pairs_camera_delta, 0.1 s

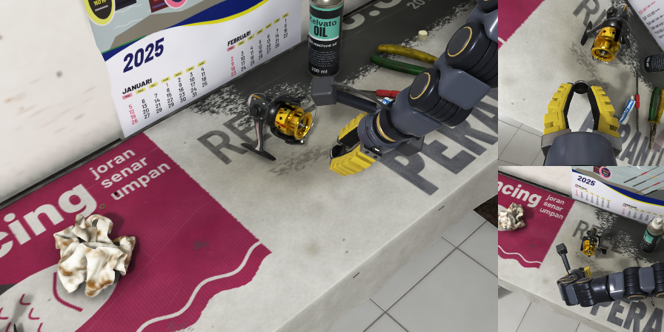R 124 -20 699, -38 27 88, 32 -86 40, 22. Camera 564, -6 -69 -72

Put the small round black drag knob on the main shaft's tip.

position x=-1 y=-5 z=+2 rotation rx=+14.8 ry=-11.3 rz=-9.7 grip=-3
